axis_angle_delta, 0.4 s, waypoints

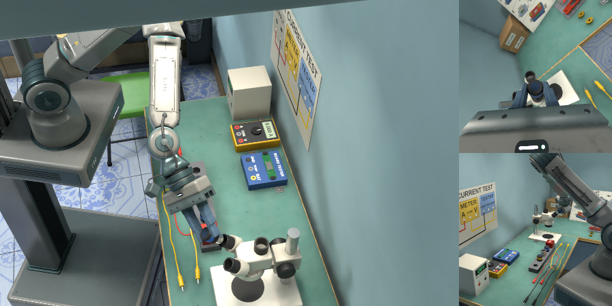R 541 -312 1045, 55 -57 -61, -74 1 -68, 31. Camera 686 -938 2056, -10 65 -75, 99 16 1

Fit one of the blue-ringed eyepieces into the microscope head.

position: 0.8 0.3 -0.8; rotation: 0.04 -0.88 -0.48 0.1; gripper: 1.8
